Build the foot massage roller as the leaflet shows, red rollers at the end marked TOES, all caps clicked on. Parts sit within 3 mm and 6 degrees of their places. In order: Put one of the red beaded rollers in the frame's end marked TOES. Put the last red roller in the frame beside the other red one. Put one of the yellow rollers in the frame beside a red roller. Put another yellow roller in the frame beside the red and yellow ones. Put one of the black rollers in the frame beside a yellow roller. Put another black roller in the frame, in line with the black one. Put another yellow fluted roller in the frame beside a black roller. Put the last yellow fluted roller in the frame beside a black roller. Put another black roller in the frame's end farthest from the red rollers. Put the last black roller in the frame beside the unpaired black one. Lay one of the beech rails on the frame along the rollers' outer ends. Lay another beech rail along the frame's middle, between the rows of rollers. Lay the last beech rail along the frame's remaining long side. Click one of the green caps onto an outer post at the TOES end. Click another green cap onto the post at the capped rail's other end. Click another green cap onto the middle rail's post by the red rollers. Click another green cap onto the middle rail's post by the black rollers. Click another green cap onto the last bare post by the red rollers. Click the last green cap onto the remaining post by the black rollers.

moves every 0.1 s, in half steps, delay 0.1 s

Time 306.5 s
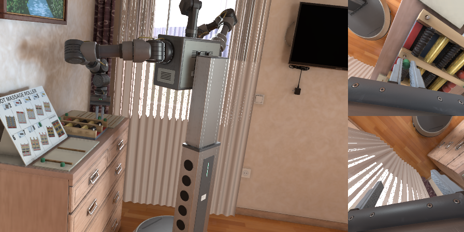C514 R541572844500600500436500423110e592468831 L409633704500600500401500485017e385539653

hold
hold
L500500500
L500504500
L501510496499500501500
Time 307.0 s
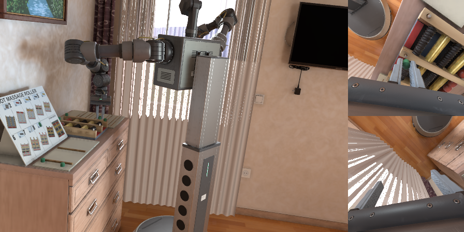C514 R541572844500600500436500423110e592468831 L410633704501600500401501485017e385539654

L502520493
L500528494
L500532497501500501500
L500534500
L500532500
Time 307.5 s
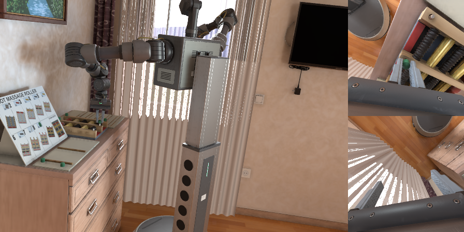C514 R541572844500600500436500424110e592468831 L410639703500600500401500485017e386543655

L500528500
L500520500
L499518499
L499510499
L499498499
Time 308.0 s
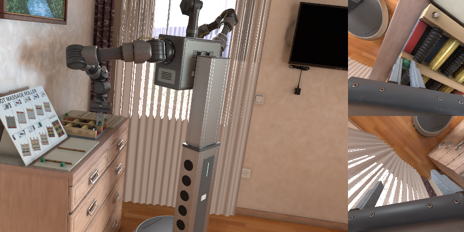C514 R542572844500600500436500424110e592468831 L410642703499600500401499485017e386546655

L499492499
hold
hold
hold
hold
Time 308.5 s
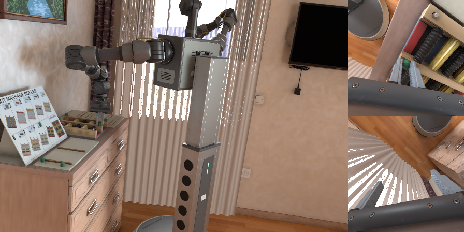C514 R541572844500600500436500424110e592468831 L410642703499600500401500485017e386546654

L499490499500500500511
hold
hold
hold
L501496499
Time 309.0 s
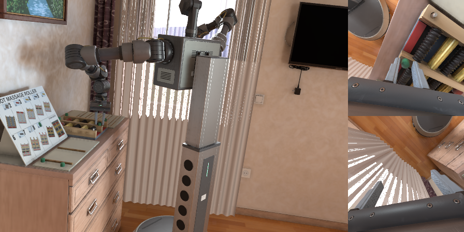C514 R541572844500600500436500423110e592468831 L410641703499600501401499485028e386545654

L500484500
L499468496499500499506
L489466466497506500500
L480476428494510500500
L474488402493514498500e514474411
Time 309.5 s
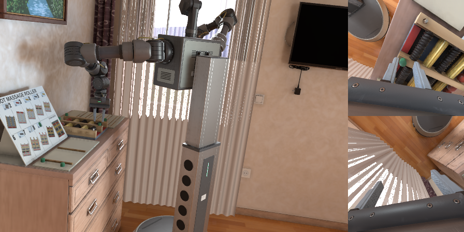C514 R541572845500600500436500423110e592468831 L408636699499600499401499487034e386541651

L470496392493514498500
L468500389492514500500
L468500389492514500500
L469500391492514500500
L469500391492514500500
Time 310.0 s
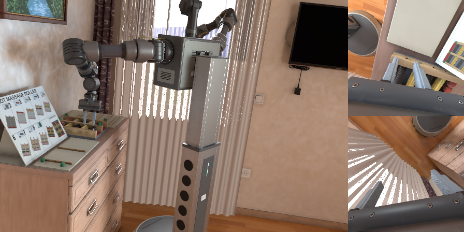C514 R541572844500600500436500423110e592468831 L400635668500600492400500501034e394536621

L468500389493514501500
L468498389493514501500
L468498389491514503500
L468500392491514503500
L468500392493514501500
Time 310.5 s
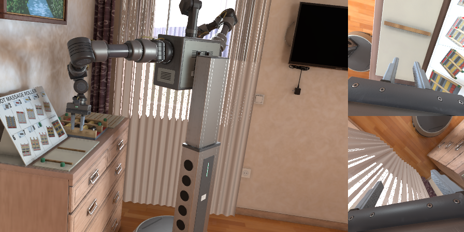C514 R541572844500600500436500424110e592468831 L391635640498599486401500514034e408533601

L468500392492514500500
L469498391491514503500
L468498392491514503500
L468498389491514503500e547496462
L466498391491514503500e546500467
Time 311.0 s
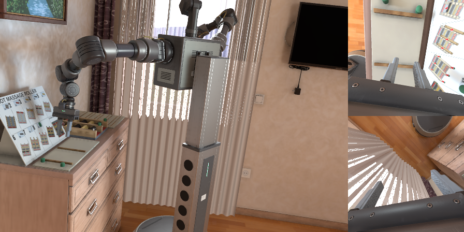C514 R541572844500600500436500424110e592468831 L384634615495598480403500525034e418531591

L468498392493514504500
L469500396493514504500
L473506406494512503500
L476514423496508501500
L484526452
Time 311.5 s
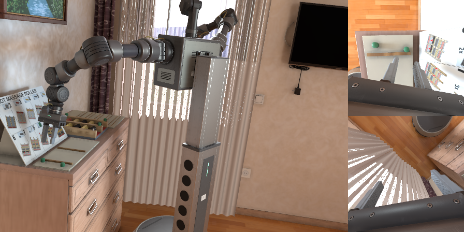C514 R541572844500600500436500424110e592468831 L376635588491597476407500536034e427530585

L490532476
L497522491499500501500
L499508499
hold
hold
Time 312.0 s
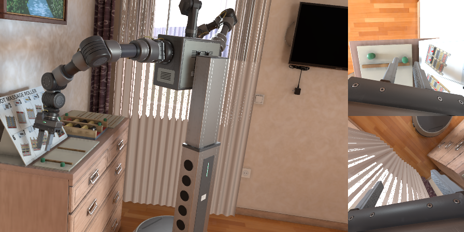C514 R541572844500600500436500424110e592468831 L375640583490596475407500536034e424531586

hold
L500514500
L500530500
L501546501
L500552503
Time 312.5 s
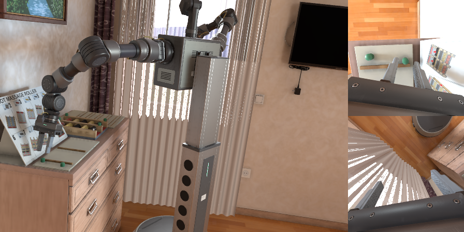C514 R541572844500600500436500423110e592468831 L375644583490596475407500536034e423531588

L500544500
L500530500
L500516500
hold
hold
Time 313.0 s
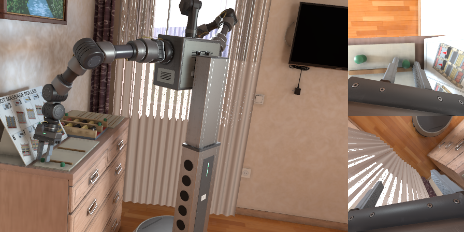C514 R541572844500600500436500424110e592468831 L375653584490596475407500536034e416534593

L501498501500500500466
hold
hold
hold
hold
hold
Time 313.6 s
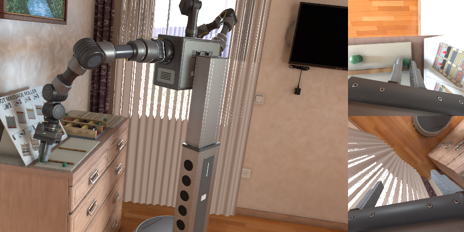C514 R541572844500600500436500424110e592468831 L375653584490596475407500536017e416534593

L501498499
L501482499
L500460500
L500432503500496500500
L501414507501494499500
L509416533500494500500
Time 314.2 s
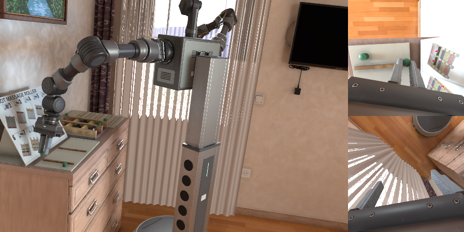C514 R541572844500600500436500423110e592468831 L375643584491596475406500535017e421532589

L517432567500494500500
L523454595500492500500
L524474605500492497500
L525486609500494497500
L527492611499494499500
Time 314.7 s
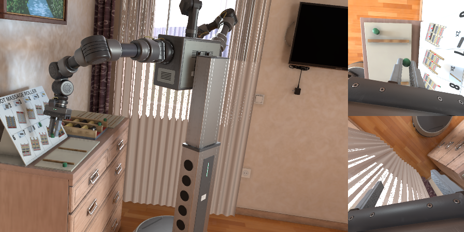C514 R541572844500600500436500424110e592468831 L380629606492596474404500529017e422530588

L530496611500492500500
L530500611501492499500
L528500609501494499500
L528500612501494499500
L528500612500492500500
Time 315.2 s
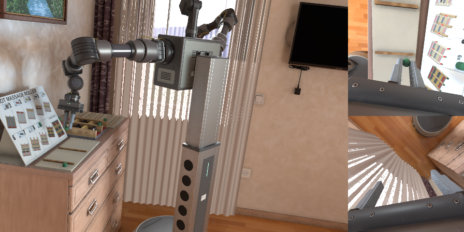C514 R541572844500600500436500423110e592468831 L387628632493596474403500524017e411532598

L527502611499492499500e429510597
L527502611500494497500e432498605
L523500609501494499500e438484614
L511500609501492499500e443472622
L494498609500492500500e452468628
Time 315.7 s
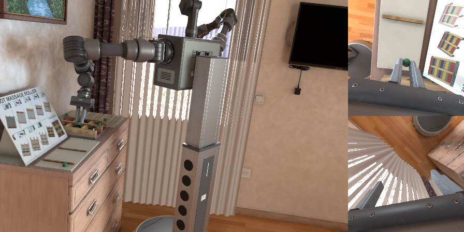C514 R541572844500600500436500424110e592468831 L393629660495596474402500518017e393534623

L466498600e466476611
L442500590500496500500e476486593
L417502567
L403500544
L394500525501498501500
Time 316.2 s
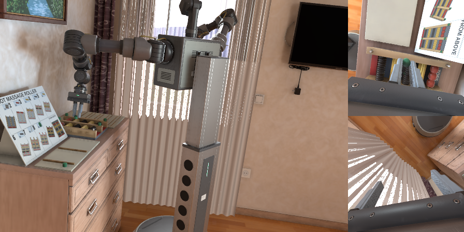C514 R541572844500600500436500423110e592468831 L380628682497596473401501513017e385528650

L391500514501496501500
L392500507
L400500503
L418500502
L442500501499498501500
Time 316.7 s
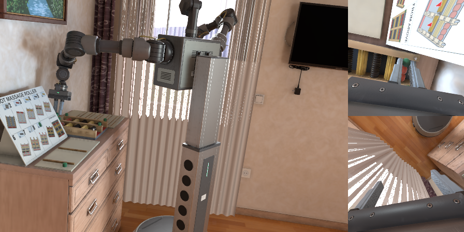C514 R541572844500600500436500424110e592468831 L351628686498596474401501511017e384530662

L470500498
hold
hold
hold
hold
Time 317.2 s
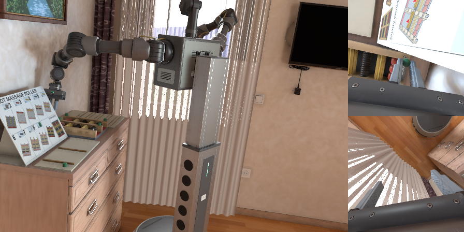C514 R541572844500600500436500423110e592468831 L348628686497596473401500510017e384531665

L500512497500500497500e501502507
L499524496497500494500
L499530496496502493500
L500532497497500494500
L501532499
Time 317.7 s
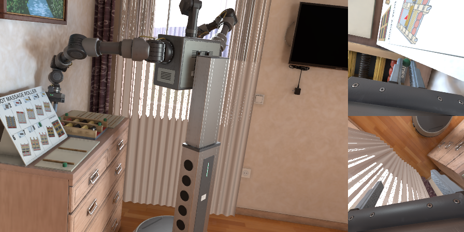C514 R541572844500600500436500424110e592468831 L347633685501596471401504511017e384534669

L501534499499500499500
L500532500
L500530500
L500526500
L500524500
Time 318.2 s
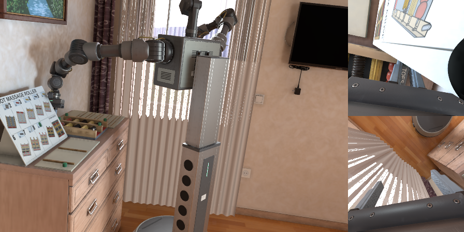C514 R541572844500600500436500423110e592468831 L348641685502595470401506511017e385541674

L500520500
L500518500
L500508500
L500498500
L500496500
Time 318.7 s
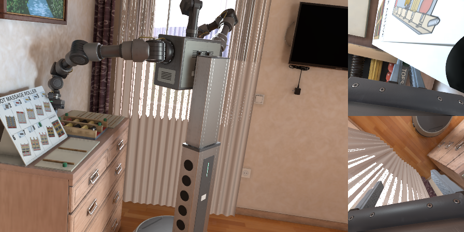C514 R541572844500600500436500423110e592468831 L348641685502595470401505511017e385541674

L500494500
hold
hold
hold
L500494500500500500511
hold
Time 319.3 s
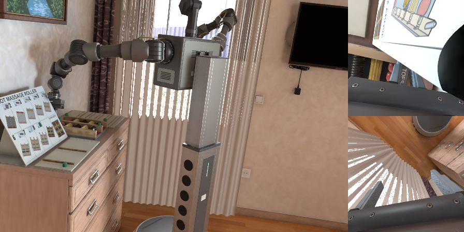C514 R541572844500600500436500424110e592468831 L348641685502596471401506511017e385540673

hold
hold
hold
hold
L500492500
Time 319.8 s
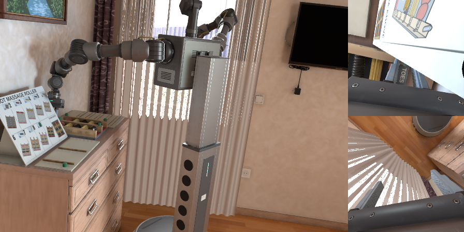C514 R541572844500600500436500424110e592468831 L348640685502596471401505511028e385540673

L500472500
L523464495506504500506
L564472488511508500500
L595486477514512500500e499462387
L606494469514514500500e510476384
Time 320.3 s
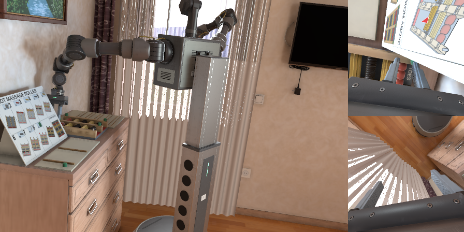C514 R541572845500600500436500423110e592468831 L355635683501597475401504515034e384534662

L601500452516514499500e519488379
L587500432517514497500
L570502412514510497500
L557502398510506499500
L544502387506506497500
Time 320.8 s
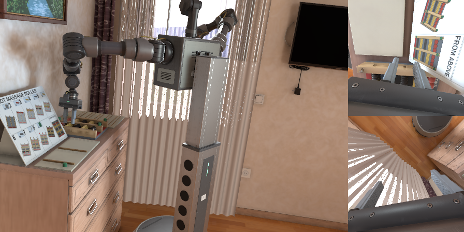C514 R541572844500600500436500424110e592468831 L377634667498599488403502526034e390531631

L535502387506504497500
L530502387504504499500
L526500386504504499500
L524500384504504499500
L524500382504504499500
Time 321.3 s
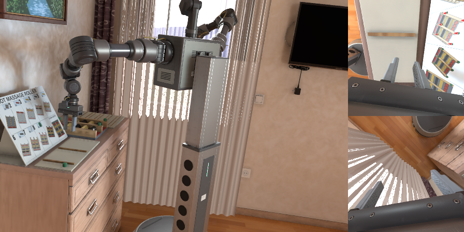C514 R541572844500600500436500424110e592468831 L386635638499600493405502530034e408532601

L521500384503504500500
L521500384503504500500
L521500384503504500500
L523500386506504500500
L524500384506504500500
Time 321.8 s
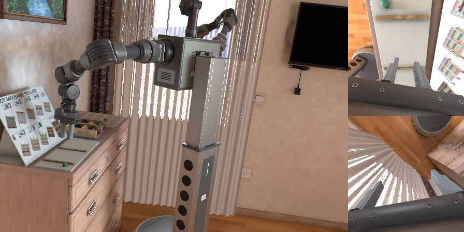C514 R541572844500600500436500424110e592468831 L392635608500600496406501534034e431532582

L523500386503504500500e561496471
L520502391503504500500e548498478
L518508404e536502485
L515520427
L508532456500500500500
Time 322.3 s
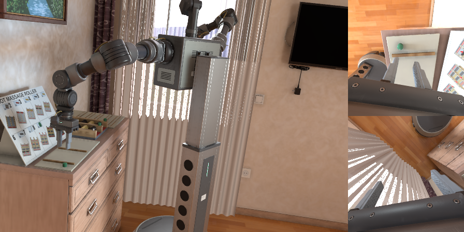C514 R541572844500600500436500424110e592468831 L397636581500600500407500536034e447531575

L503530480
L502516493
hold
L500500500
hold
